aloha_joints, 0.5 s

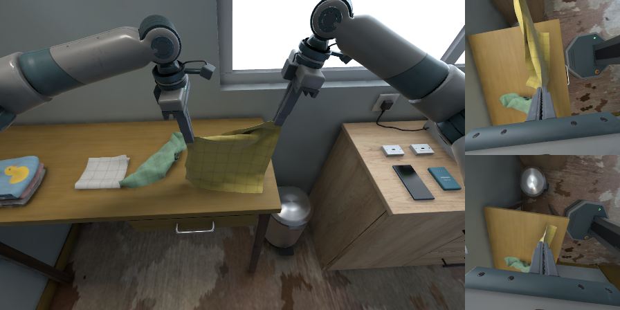R joints 76 37 -61 101 91 -100 -27, 607 -155 1082, -3 25 -97, -100 0 3, 2. L joints 86 29 -80 103 90 -94 -18, 589 93 1046, -1 -7 -100, -100 2 1, 2. Torso joints 765. Base. Head -3 49. Camera 135 -4 1487, 65 -3 -75, -5 -100 0
[1.502, 0.512, -1.402, 1.800, 1.567, -1.649, -0.306, 0.02, 1.334, 0.645, -1.063, 1.766, 1.594, -1.747, -0.478, 0.01, 0.765, 0.000, 0.000, 0.000, -0.050, 0.851]

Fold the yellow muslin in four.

[1.572, 0.548, -1.370, 1.985, 1.631, -1.680, -0.131, 0.04, 1.435, 0.723, -1.058, 1.995, 1.680, -1.738, -0.309, 0.00, 0.768, 0.000, 0.000, 0.000, -0.051, 0.851]
